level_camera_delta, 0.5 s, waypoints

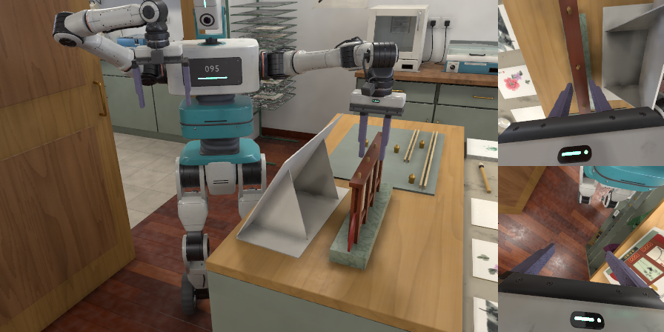R -264 335 1198, 0 100 0, 100 0 3, 128. L 316 439 1004, 0 100 0, -90 0 44, 42. Base. Camera 663, -1 42 91, 100 3 0

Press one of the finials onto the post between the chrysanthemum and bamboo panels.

R500500500 L503474503500499500507 B500500500
